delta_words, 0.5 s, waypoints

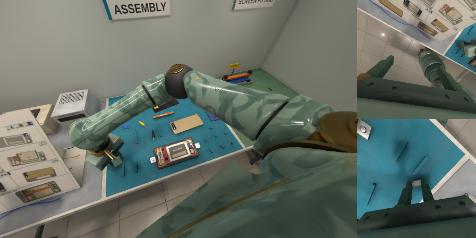R -247 490 176, 0 100 -1, -40 -1 -92, 23. L -443 229 -35, 0 100 1, 83 0 55, 110. Base. Camera 1327, 0 78 63, 100 0 0

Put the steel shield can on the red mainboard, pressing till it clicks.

R right 81 up 59 away 5 ccw 18 close 22 L right 0 tipaway 0 B500500500
